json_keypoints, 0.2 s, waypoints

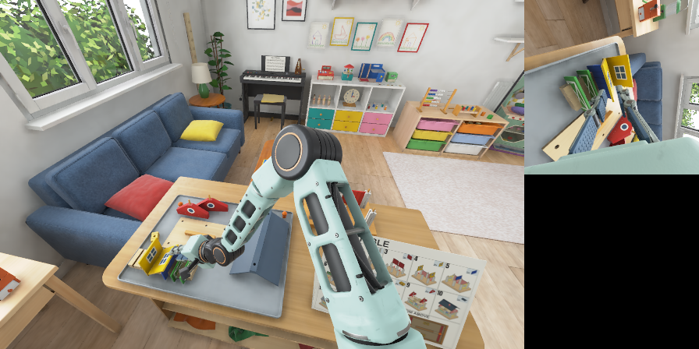R 320 529 129, 13 78 -61, -1 62 79, 24. Base. Camera 3 154 811, 75 17 -63, 22 -98 0
{"arm": {"points": [304.4, 435.5, 201.9, 320.1, 515.6, 111.3, 319.6, 542.8, 145.9]}, "base": [0.0, 0.0, 0.000]}

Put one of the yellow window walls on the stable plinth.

{"arm": {"points": [302.9, 443.2, 187.7, 318.1, 524.6, 98.1, 317.5, 551.3, 133.0]}}
